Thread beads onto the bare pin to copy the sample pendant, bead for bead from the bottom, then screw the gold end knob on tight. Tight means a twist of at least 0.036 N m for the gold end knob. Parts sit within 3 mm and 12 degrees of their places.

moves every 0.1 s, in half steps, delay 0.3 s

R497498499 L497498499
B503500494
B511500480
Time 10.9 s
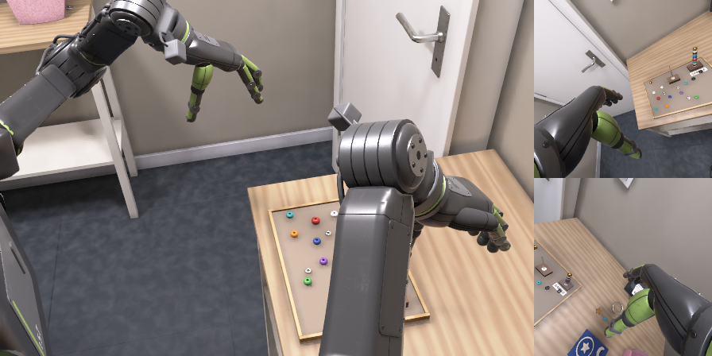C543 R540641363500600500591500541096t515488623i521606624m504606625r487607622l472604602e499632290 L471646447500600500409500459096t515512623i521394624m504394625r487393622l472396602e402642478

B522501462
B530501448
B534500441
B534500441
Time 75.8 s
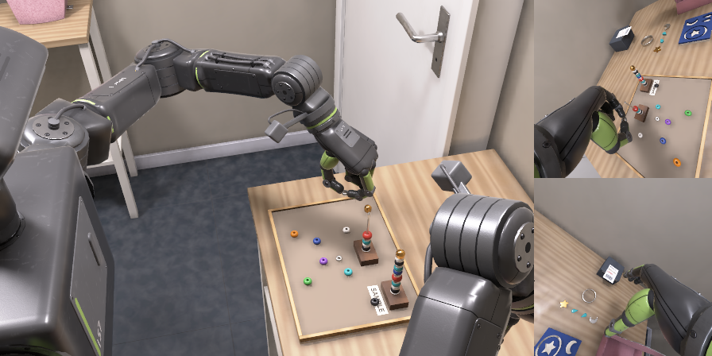C543 R559641331500600500599500517096t515488623i521606624m504606625r487607622l472604602e500632271 L523682428500600499415500552002t517469607i519446608m507456564r490458558l478459552e442649483

L507508492
L503504496
L501504497
L499502498
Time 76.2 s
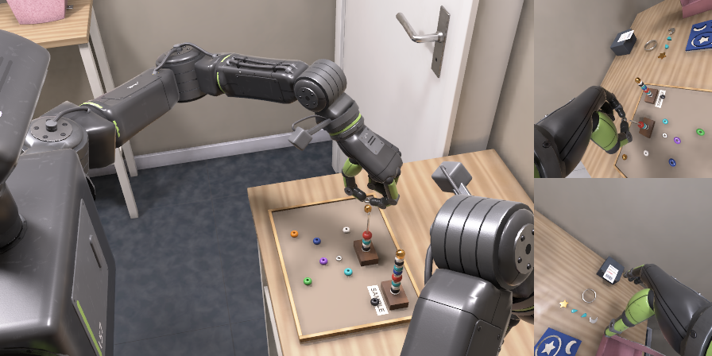C543 R559641331500600500599500517096t515488623i521606624m504606625r487607622l472604602e500633271 L530682422499600500415500552002t517469607i519446608m507456564r490458558l478459552e451649479

hold
L497500499
hold
L497498499
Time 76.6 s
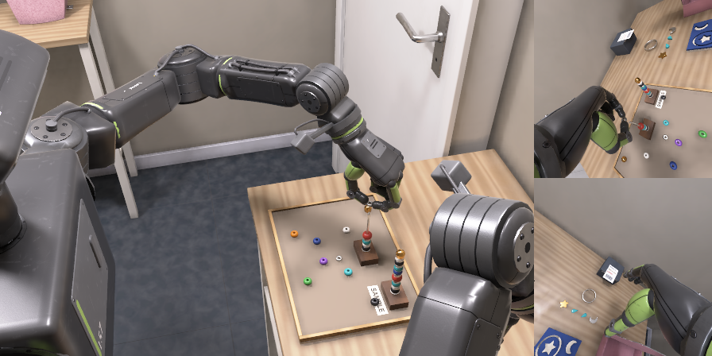C543 R559641331500600500599500517096t515488623i521606624m504606625r487607622l472604602e500632271 L531683421500600500415500552002t517469607i519446608m507456564r490458558l478459552e451650479

hold
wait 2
L497506499
L497514499
L497516499
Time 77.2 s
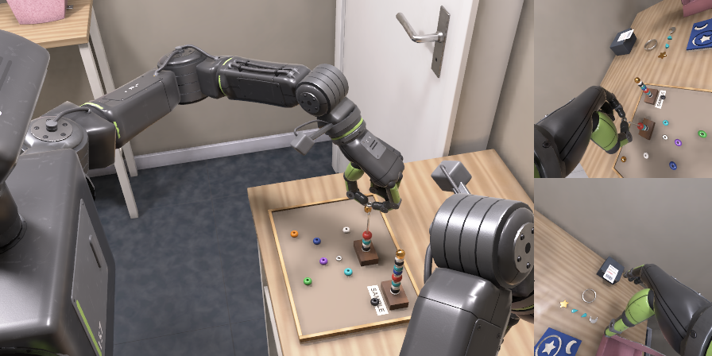C543 R559641331500600500599500517096t515488623i521606624m504606625r487607622l472604602e500632271 L531683421500600500415500552002t517469607i519446608m507456564r490458558l478459552e451650479

L499512498
L499510498
L498510501
L498516501
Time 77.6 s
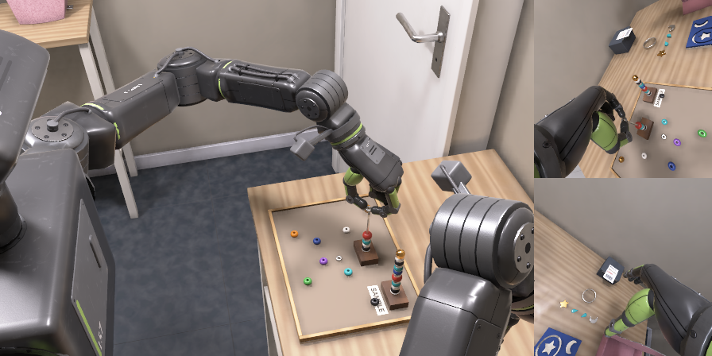C543 R559641331500600500599500517096t515488623i521606624m504606625r487607622l472604602e500632271 L531686421500600500415500552002t517469607i519446608m507456564r490458558l478459552e451651479

L497524499
L499526498
L499528498
L499530498
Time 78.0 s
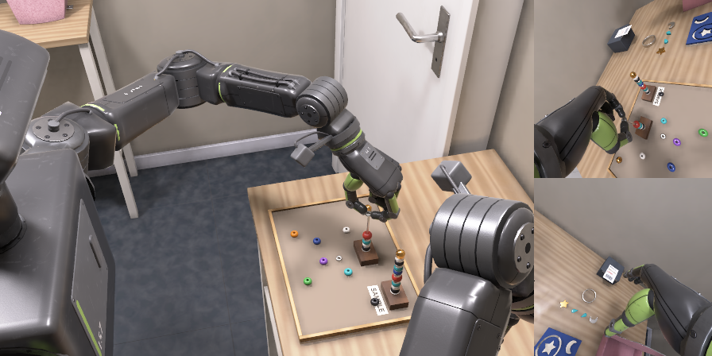C543 R559641331500600500599500517096t515488623i521606624m504606625r487607622l472604602e500632271 L531690422500600500415500552002t517469607i519446608m507456564r490458558l478459552e450652479

L499528498
L497524499
L497516499
L497506499
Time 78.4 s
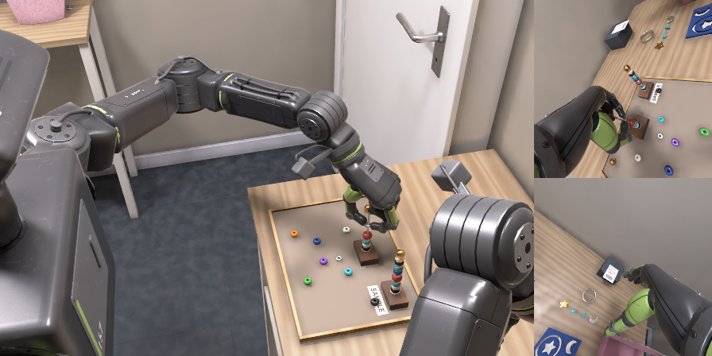C543 R559641331500600500599500517096t515488623i521606624m504606625r487607622l472604602e500632271 L531696421500600499415500552002t517469607i519446608m507456564r490458558l478459552e450655478

hold
hold
Li500503498r500499500
L498490501t500499500i500501500r500499500
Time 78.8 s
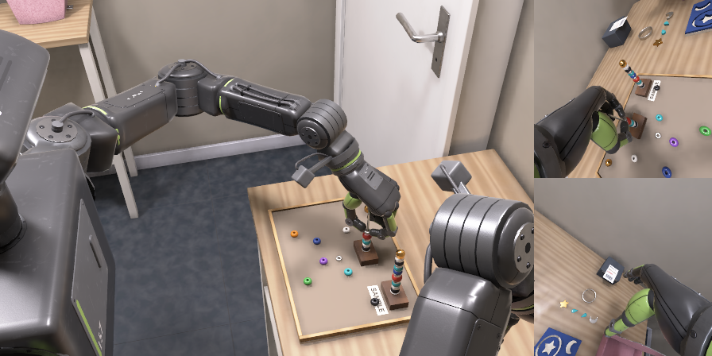C543 R559641331500600500599500517096t515488623i521606624m504606625r487607622l472604602e500632271 L531700421500600500415500552002t517469607i519446608m507456564r490458558l478459552e449657478

L498462501t500501500i500499500r500501500
L496432502t500504501i500497500r500501500
L496418500t500506501i500495500
L490422503500498500500t499507501i498487500m500501504r500500503l500502502e504466503
L461452512500486500500t500502499m500500506r500500504l501502503e474472520
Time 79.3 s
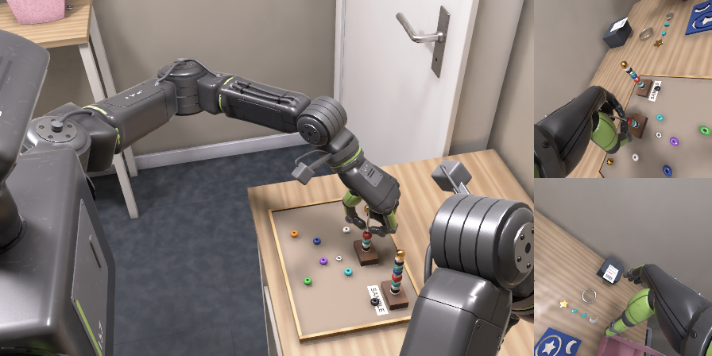C543 R559641331500600500599500517096t515488623i521606624m504606625r487607622l472604602e500632271 L531696422500600499415500552002t517469607i519446608m507456564r490458558l478459552e449655479

L430490526500472500500m500501507r500501503l500501505
L417526530501466502500m499500506r500500502l500500504
L427544527500466500500r500500502l500500503
L439566521500466500500r500500502
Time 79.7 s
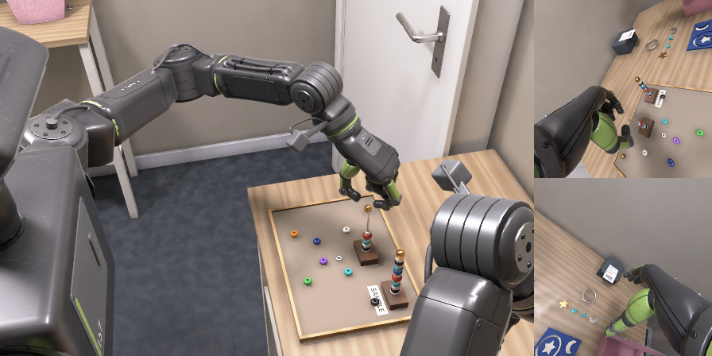C543 R559641331500600500599500517096t515488623i521606624m504606625r487607622l472604602e500632271 L528682423500600500412501548014t517475608i518435608m507457568r490459560l479461554e448649481

L451576518500466500500m500499501r500500502l500500502
L471580510499468503500r500500502
L487578502499472503500r500500502
L496560497500480500500
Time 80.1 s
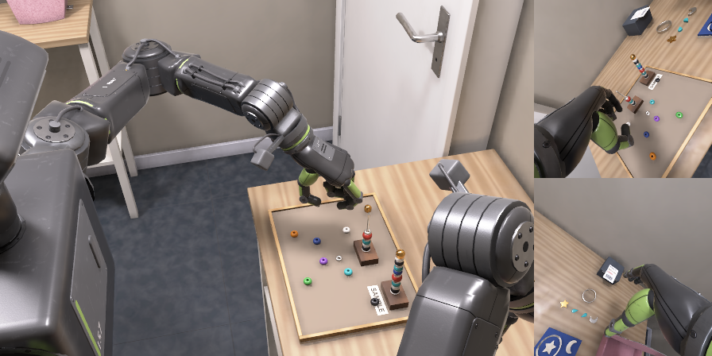C543 R558640331500600500599500517096t515488623i521606624m504606625r487607622l472604602e500632271 L512691429501600500403501524014t517474606i517432608m506457573r490459563l479461558e432650487

L500538500502488499500r500500501
L500520500
L499510498
hold
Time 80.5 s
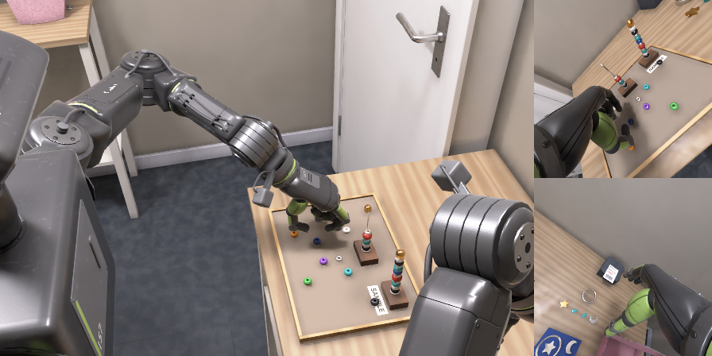C543 R559641331500600500599500517096t515488623i521606624m504606625r487607622l472604602e500633271 L509707430500600499400500504014t517474606i517432608m506456574r490459565l478461560e430655487

hold
L498498501
hold
L497500499
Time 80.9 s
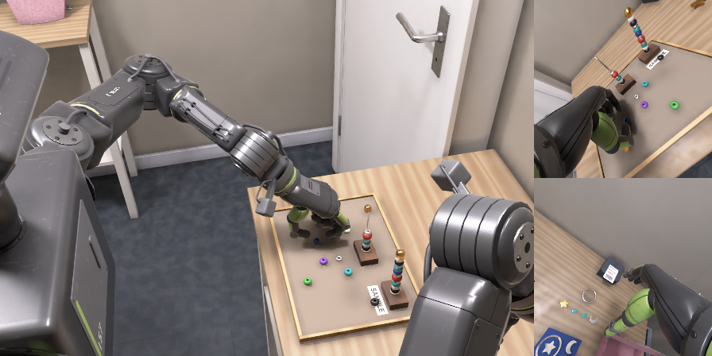C543 R559641331500600500599500517096t515488623i521606624m504606625r487607622l472604602e500632271 L509711430500600500400500502014t517474606i517432608m506456574r490459566l478461560e430657486

L497514499
L497526499
L498522501
L500510500
